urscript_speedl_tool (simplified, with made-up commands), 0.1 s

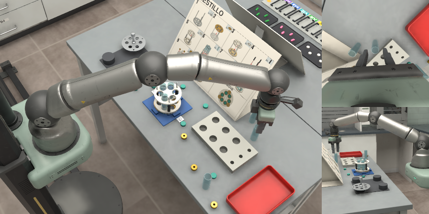R 333 1056 694, 0 100 0, -15 0 -99, 44. Base. Camera 2004, 0 81 59, 100 0 0

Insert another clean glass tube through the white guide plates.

speedl(in_tool([0.000, 0.000, 0.049, 0.00, 0.00, 0.00]), a=5)
rq_move(154)
set_base([0.000, 0.000, 0.00])
